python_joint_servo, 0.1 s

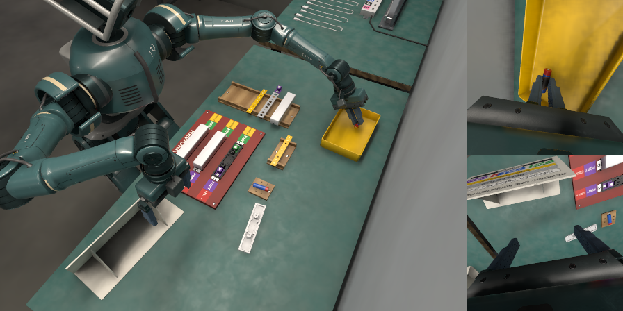R joints 116 51 -96 94 -72 103 -136, 459 -269 995, 0 0 -100, 0 100 0, 110. L joints 90 43 -107 49 -84 43 -82, 701 430 795, 57 2 -82, -82 -2 -57, 12. Torso joints 260. Base. Camera 810 -506 1682, -35 50 -79, 83 56 -1
right.servo_j([2.030, 0.895, -1.670, 1.647, -1.262, 1.806, -2.367])
right.gripper.move(0.110)
left.servo_j([1.565, 0.758, -1.860, 0.853, -1.463, 0.748, -1.425])
left.gripper.move(0.012)
torso.move(0.260)
base.move(0.000, 0.000, 0.000)

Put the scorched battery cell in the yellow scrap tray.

left.servo_j([1.549, 0.754, -1.859, 0.848, -1.464, 0.735, -1.424])
left.gripper.move(0.006)
